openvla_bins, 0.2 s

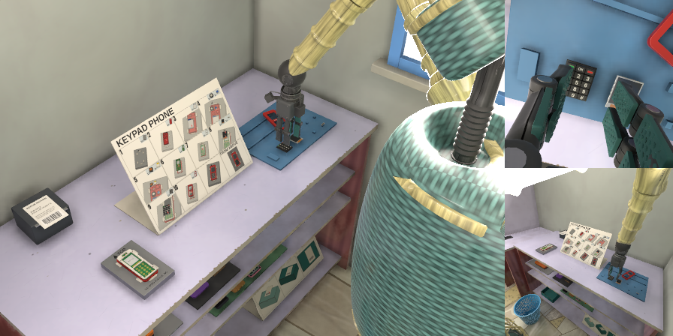R 117 -112 1975, -1 76 65, 63 -50 60, 44. Camera 1264, 1 -76 -65

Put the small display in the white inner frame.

140 119 141 128 128 128 101
